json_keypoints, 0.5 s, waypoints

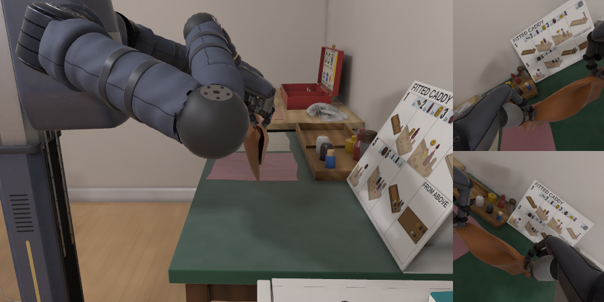R 411 -85 950, -1 12 -99, 100 0 -1, 0, tips 18 51 121, 18 64 124, 6 45 62, -10 43 56, -22 42 51. L 416 92 952, 2 -12 -99, -100 -1 -2, 0, tips 13 -44 125, 22 -47 124, 6 -56 127, -10 -43 56, -22 -42 51. Base. Camera 321 -921 1150, 3 96 -29, 100 -4 -3
{"right": {"points": [412.0, -99.2, 1069.4, 400.7, -84.8, 950.3, 420.7, -84.8, 950.1], "thumb": [17.8, 50.7, 121.3], "index": [17.6, 64.4, 124.4], "middle": [6.1, 45.4, 62.5], "ring": [-10.2, 43.3, 56.0], "little": [-21.8, 41.9, 51.0]}, "left": {"points": [413.7, 106.6, 1071.4, 405.7, 92.3, 952.1, 425.6, 92.5, 952.4], "thumb": [13.2, -43.6, 125.2], "index": [21.9, -46.7, 124.5], "middle": [5.6, -56.0, 126.7], "ring": [-10.0, -43.4, 55.5], "little": [-21.9, -41.8, 51.0]}, "base": [0.0, 0.0, 0.000]}

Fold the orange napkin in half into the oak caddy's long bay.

{"right": {"points": [411.4, -97.2, 1069.4, 400.8, -82.9, 950.3, 420.8, -82.7, 950.2], "thumb": [18.6, 68.5, 111.9], "index": [18.9, 43.6, 116.0], "middle": [6.1, 45.5, 62.4], "ring": [-10.3, 43.5, 55.6], "little": [-21.2, 41.1, 51.7]}, "left": {"points": [413.2, 107.0, 1072.0, 405.2, 92.6, 952.8, 425.2, 92.8, 953.1], "thumb": [17.7, -68.7, 115.2], "index": [20.1, -37.2, 120.5], "middle": [5.3, -41.9, 120.1], "ring": [-9.9, -43.3, 55.5], "little": [-21.3, -41.0, 51.3]}, "base": [0.0, 0.0, 0.215]}
